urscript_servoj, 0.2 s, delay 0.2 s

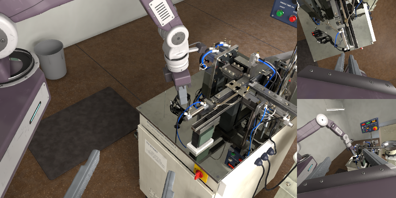R joints 26 43 120 70 88 23, 390 -74 1280, 13 98 -14, 98 -15 -11, 110. L joints 26 63 88 1 18 168, 484 395 1000, 17 8 -98, 26 -96 -3, 15. Torso joints 892. Camera 441 -327 1678, -7 72 -69, 100 10 0
servoj([0.4546, 0.7422, 2.0888, 1.2247, 1.5292, 0.4049]) # right
rq_move(0) # right
servoj([0.4592, 1.0944, 1.5382, 0.0129, 0.3161, 2.9348]) # left
rq_move(219) # left
set_torso([0.892])

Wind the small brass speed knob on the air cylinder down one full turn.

servoj([0.4554, 0.7418, 2.0896, 1.2240, 1.5295, 0.4043]) # right
servoj([0.4521, 1.3833, 1.0049, -0.0024, 0.7022, 2.9544]) # left
